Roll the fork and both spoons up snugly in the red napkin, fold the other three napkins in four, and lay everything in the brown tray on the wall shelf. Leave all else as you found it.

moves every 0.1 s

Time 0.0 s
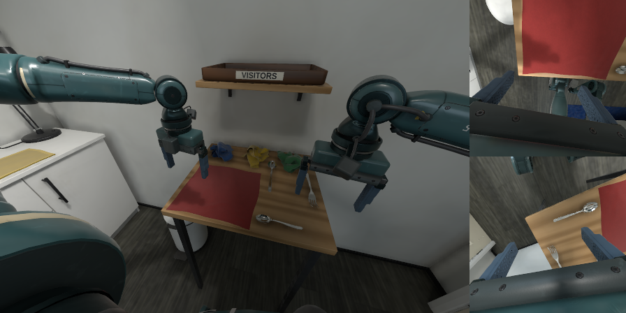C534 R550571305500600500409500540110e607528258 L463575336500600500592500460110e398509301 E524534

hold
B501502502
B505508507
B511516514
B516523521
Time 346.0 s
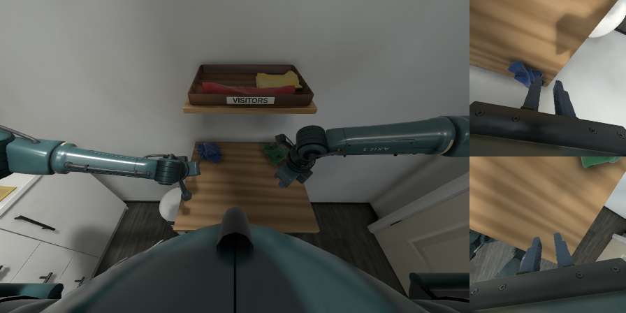C548 R541615318499599515575491565022e608537287 L455626344500577563400504495022e390547290 E500548

R496518505498483497500 L495522532501507505500
R496516504498483497500 L497519529501504503500
R495513504498484498500 L499514526501502501500
R496511503498484499500e492502506 L499512522
R496510503498484499500e492501506 L499510520500500500500
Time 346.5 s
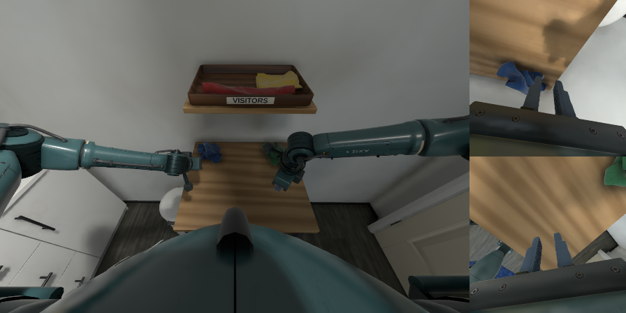C548 R539623320500599511552491585022e604540291 L454635358501577564400500501022e396551295 E500548

R497509503499483498500e492499506 L499509519
R497508503499485498500e493502505 L500508517
R497507502499487499500e494503504 L500506514
R498505501499490499500 L500505510
R498503500499493499500 L500503507
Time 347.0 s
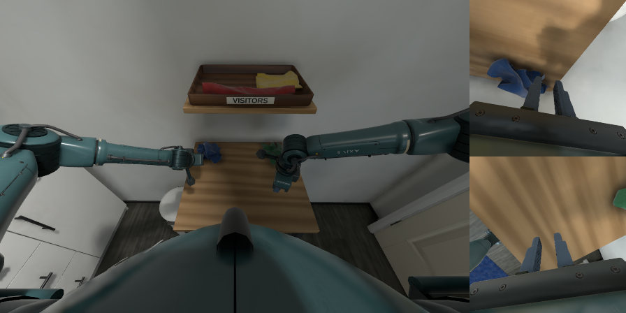C548 R537627321500600508530492595022e601541293 L454639366501577564400500501022e401553297 E500548

hold
R500501500500499500500
hold
hold
L499500501500498497500
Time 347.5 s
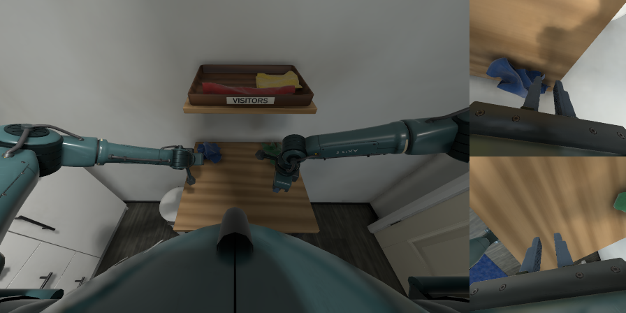C548 R537627321500600508528492596022e600541293 L454639366501577564400500501022e402553297 E500548

L499500502499496493500
L499500502499495490500
L499500502499495488503
L498500503500494487500
L498501503499494487500
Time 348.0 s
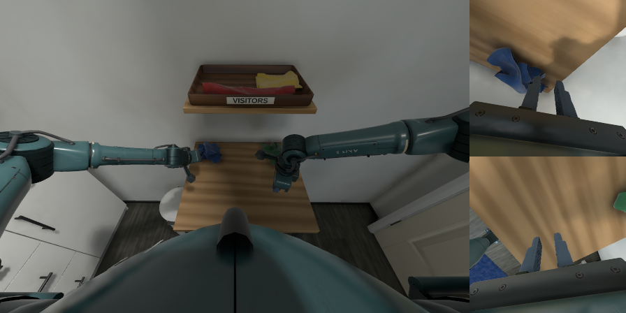C548 R537627321500600508528492596022e601541293 L453639367510577563402520491025e398555295 E500548

L499500503499494486500
L498500504499493485500
L498501503499492484500
L498500504499492483500
L498500503499492483500
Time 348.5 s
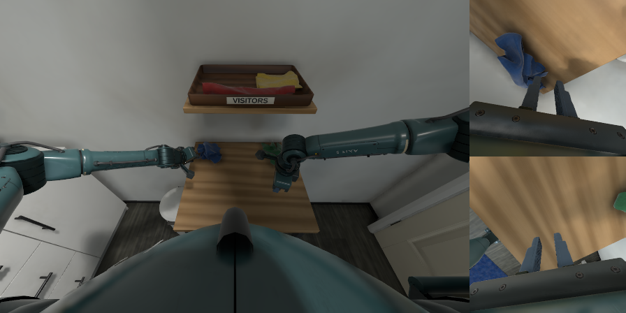C548 R537627321500600508529492596022e600541293 L452639369523574564414546478025e393559290 E500548

L497500504499492484500
L498501503499492484500
L498501504499493484503
L498501503499493484500
L498500504499493484500
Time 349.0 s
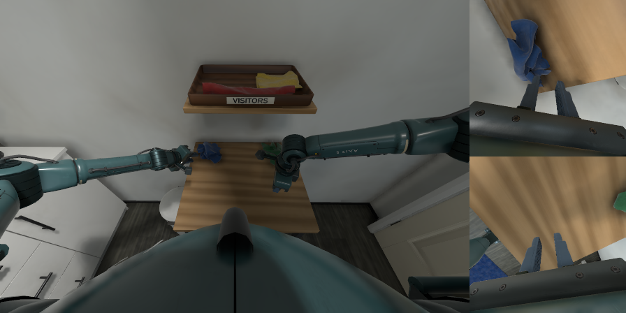C548 R537627321500600508529492596022e601541293 L451640371535567566435568466028e390564285 E500548

L498500503499493485500
L499500503499493486500
L499500503500493487500
L499500503500494488500
L498501502499495489500
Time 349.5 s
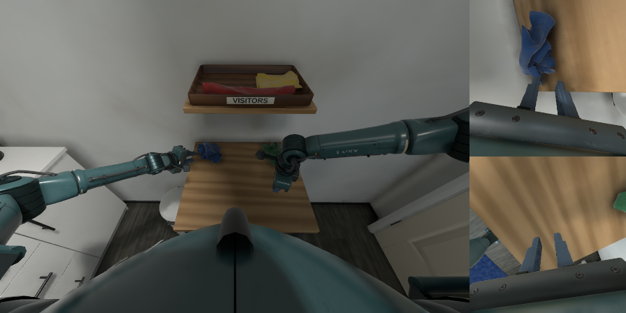C548 R537627321500600508529492596022e601541293 L451640373542558569458580458028e389570281 E500548

L498500503499496490500
L499500502500496492500
L500500501500497494503
L500501500500498496500
L500500501500499497500
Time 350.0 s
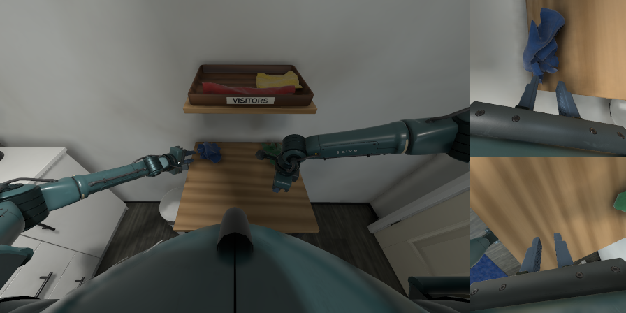C548 R537627321500600508529492596022e601541293 L450641373545554571470584455031e389574278 E500548

hold
hold
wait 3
L503500504
L506501508
L508502510
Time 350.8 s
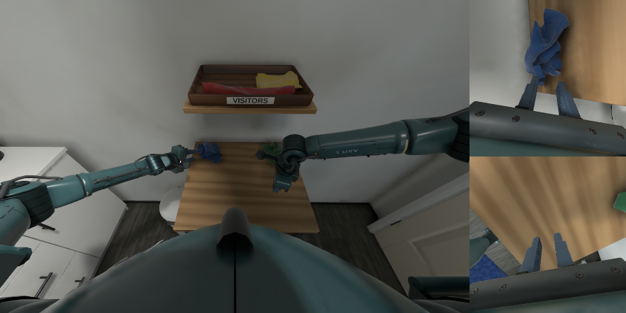C548 R537627321500600508529492596022e600541293 L452641375546553571471585456031e391574280 E500548

L507502510
L507501511
L507500511
L507501510
L506500510
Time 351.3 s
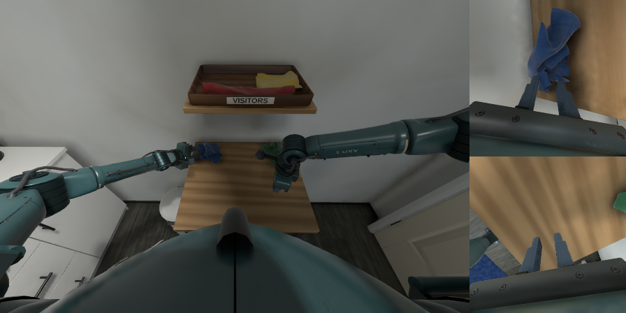C548 R537627321500600508529492596022e600541293 L456641381546553571471585456031e396573285 E500548

L505500508
L504499506
hold
L500500501500500500497
L500500500500500500509
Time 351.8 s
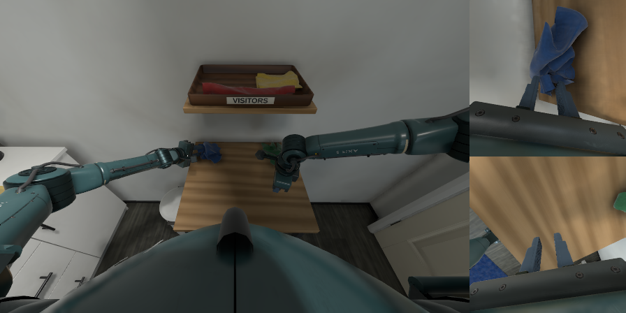C548 R537627321500600508529492596022e600541293 L457641383546553571471585456028e399573288 E500548

hold
hold
hold
hold
hold
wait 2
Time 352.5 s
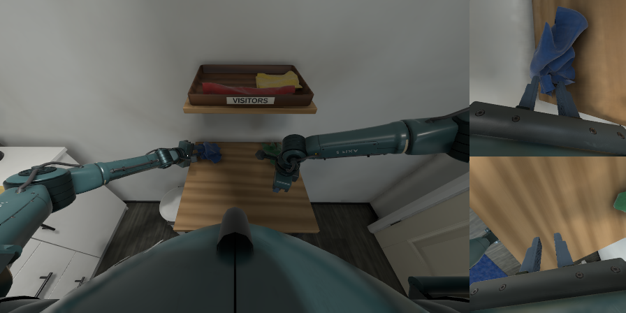C548 R537627321500600508529492596022e600541293 L457641383546553571471585456030e399573288 E500548

L500501500500500500494
hold
hold
hold
L500500500500500500494
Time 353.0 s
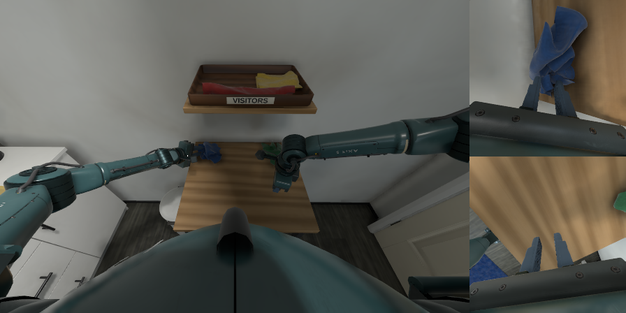C548 R537627321500600508529492596022e601541293 L457641383546553571471585456020e399573288 E500548

L501500501
hold
hold
hold
L499500500500500500494
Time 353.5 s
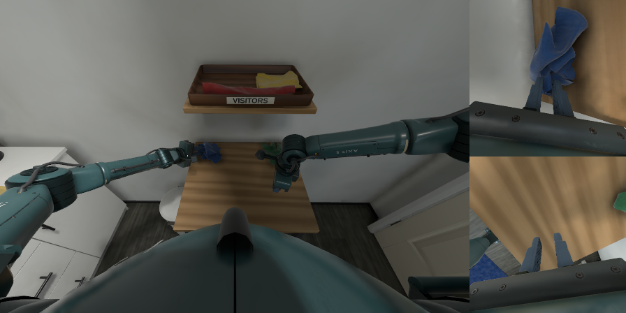C548 R537627321500600508529492596022e601541293 L457641383546553571471585456014e399573288 E500548

hold
L500500501
hold
L501500500500500500496
hold
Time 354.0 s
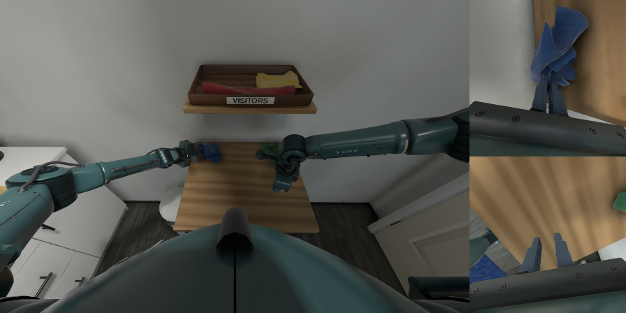C548 R537627321500600508529492596022e600541293 L457641383546553571471585456006e400573288 E500548

L500501500
hold
L500501500500500500497
L500500500
hold
hold
hold
L500500500500500500504
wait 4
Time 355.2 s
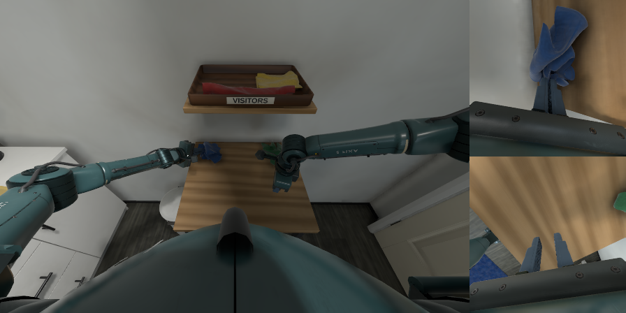C548 R537627321500600508529492596022e600541293 L457641383546553571471585456003e400573288 E500548

L498494493498499501500
L496488485495498502500
L494485480494498503500
L496487478493498504500
L498490476492498504500
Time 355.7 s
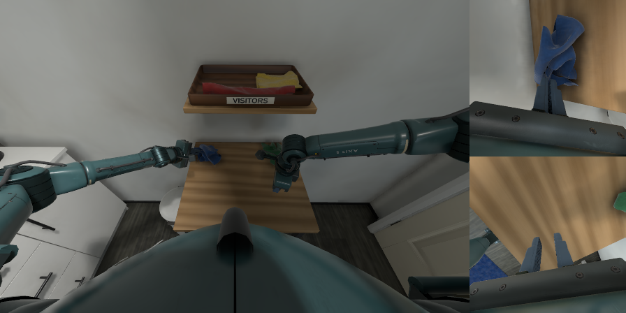C548 R537627321500600508529492596022e601541293 L455636376541561568469580448003e392568285 E500548

L501492475492497504500
L502495474492497504500
L504496473492498504500
L504497472491498504500
L505497471491497505500
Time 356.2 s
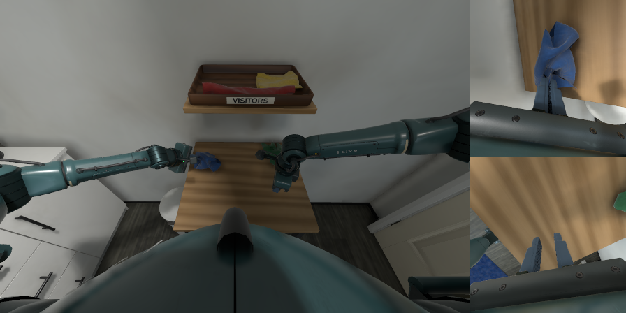C548 R537627321500600508529492596022e601541293 L456633362533573560466569436002e387563282 E500548

L504497471491497505500
L505497470491497504500
L505498470490497504500
L505499469490497505500
L505499467490498505500
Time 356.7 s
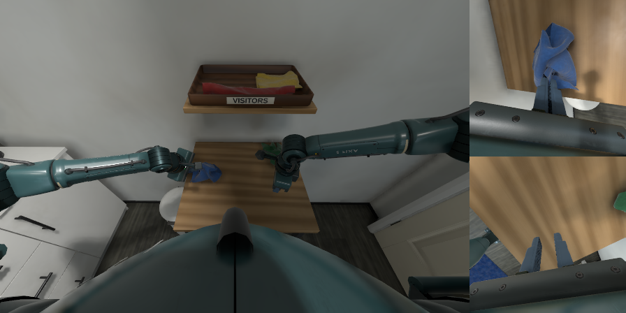C548 R537627321500600508529492596022e600541293 L458632346522584549465554424002e385561281 E500548

L505499464490499504500
L505498461489499504500
L506498458488499505500
L507499458488499505500e503496505
L507499459489499505500
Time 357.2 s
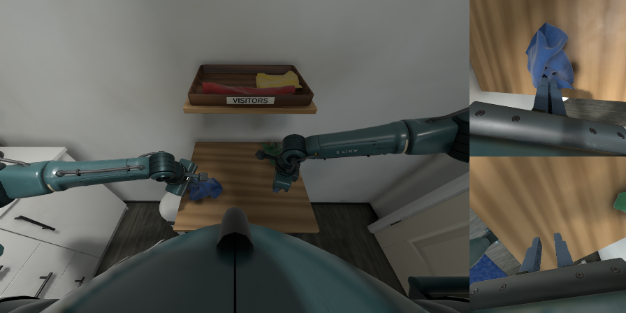C548 R537627321500600508529492596022e600541293 L461631325514594532463535414002e385559282 E500548

L506499463490499504500
L505499468491499503500
L504500476493500502500
L503500484496500502500
L501500492
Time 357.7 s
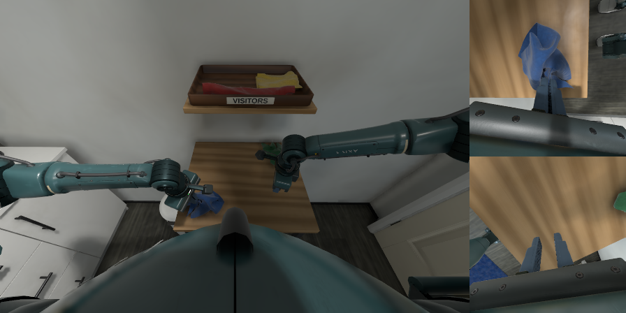C548 R537627321500600508529492596022e600541293 L463630310508598520462521410002e386560283 E500548

hold
hold
hold
L503487502498497500500
L505474503496495501500
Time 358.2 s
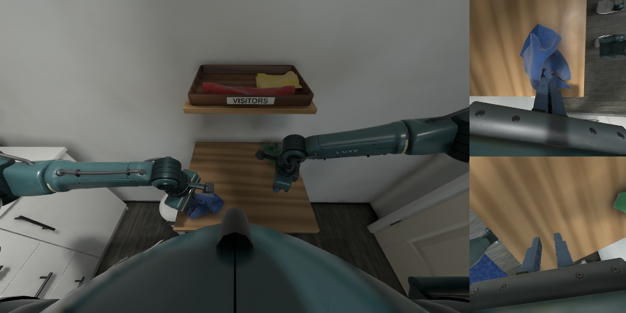C548 R537627321500600508529492596022e601541293 L464627310507598518465519408002e387559284 E500548

L508464504495493502500
L508461505495492502500
L509460505495491502500
L510460504495492501500e512481515
L513460504496492501500e514480516
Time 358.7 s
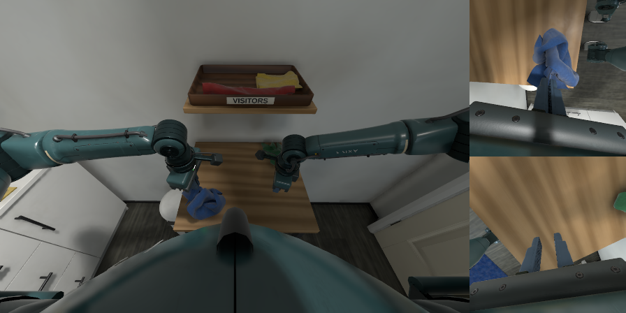C548 R537627321500600508529492596022e600541293 L468606312502599510478510403002e392551291 E500548

L515460505497491501500
L518460504497491501500
L521459504497491500500
L522461504497491500500
L519466504497492500500
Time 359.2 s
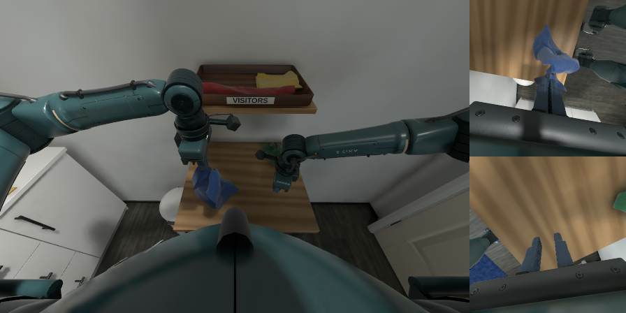C548 R537627321500600508529492596022e600541293 L478585314500600505494505400002e403541300 E500548

L515474503498494500500
L510484502499497500500
L505492501
hold
L500500500500499500500
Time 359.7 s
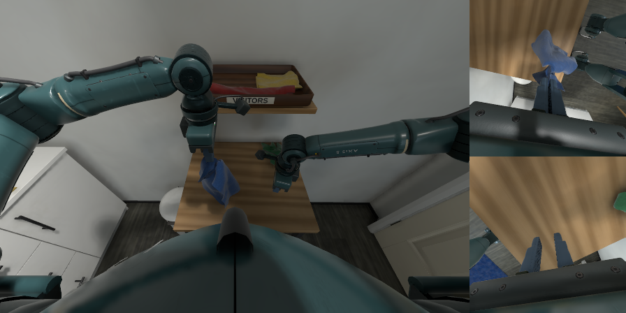C548 R537627321500600508528492596022e600541293 L482579315500600503498503400002e408537303 E500548

hold
L500501500500500500500
hold
hold
hold
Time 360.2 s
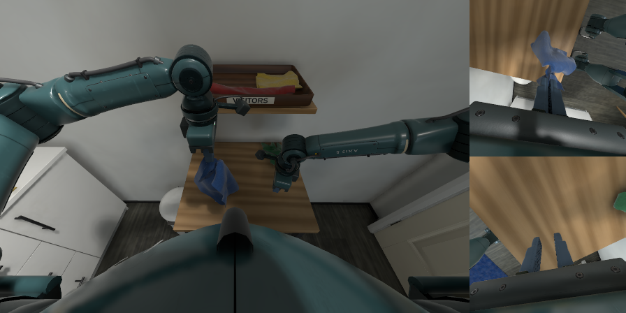C548 R537627321500600508529492596022e601541293 L482579315500600503499503400002e408538302 E500548

hold
hold
hold
hold
hold
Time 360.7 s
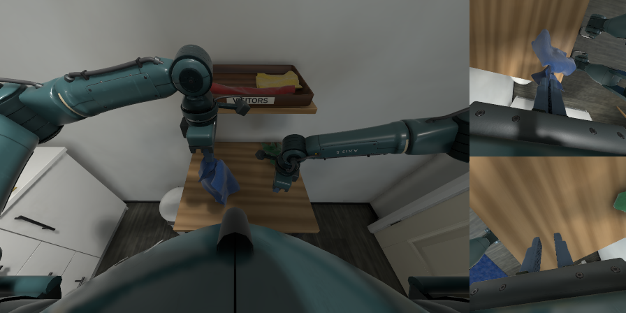C548 R537627321500600508529492596022e601541293 L482579315500600503499503400002e408538302 E500548

hold
hold
hold
hold
hold
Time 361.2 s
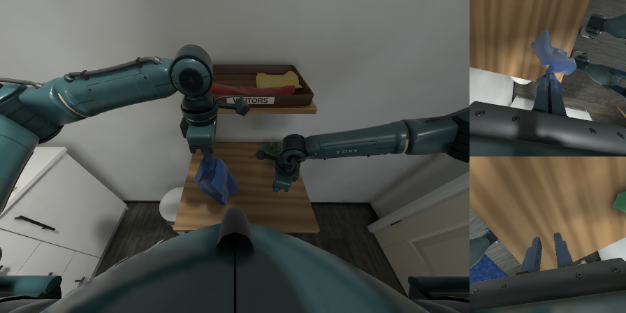C548 R537627321500600508529492596022e601541293 L482579315500600503499503400002e408538302 E500548

hold
hold
hold
hold
hold
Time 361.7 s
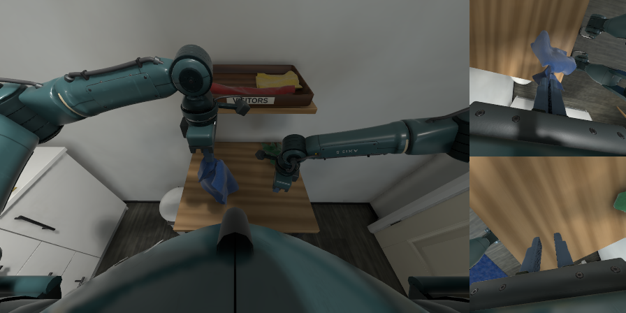C548 R537627321500600508529492596022e601541293 L482579315500600503499503400002e408538302 E500548

hold
hold
hold
hold
hold
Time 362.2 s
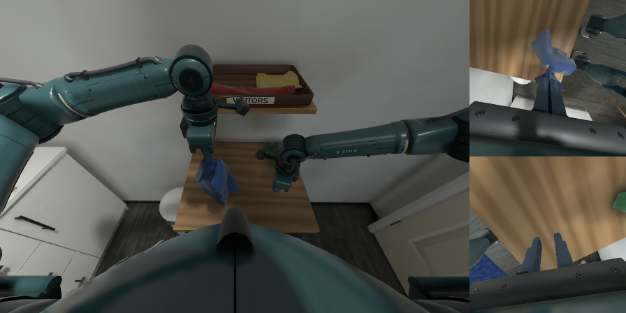C548 R537627321500600508529492596022e601541293 L482579315500600503499503400002e408538302 E500548

hold
hold
hold
hold
hold
hold
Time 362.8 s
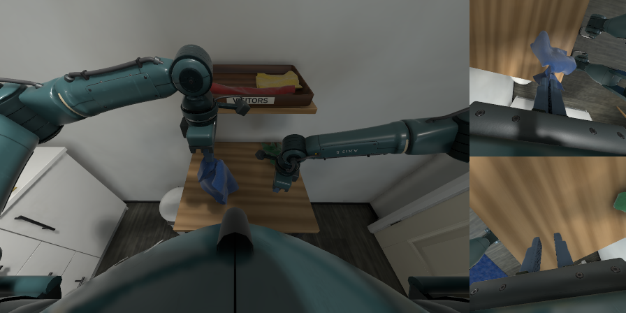C548 R537627321500600508529492596022e601541293 L482579315500600503499503400002e408538302 E500548

L497508500500500499500
L494518501500500497500
L491524501500500496500
L489525501500500496500
L487523501500500496500e481511488
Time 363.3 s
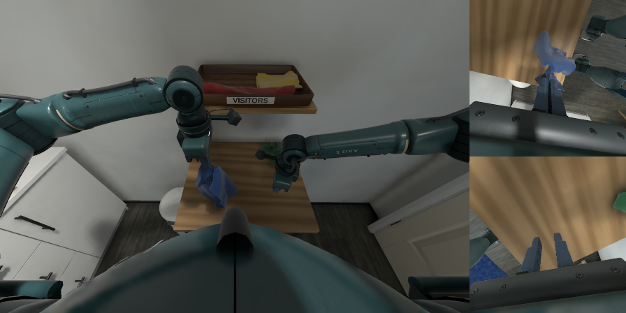C548 R537627321500600508529492596022e601541293 L479588315504600503499503400002e403543299 E500548

L484521501500500495500
L480520502500500495500
L477520502500500494500
L476519503500500494500
L475518502500500494500
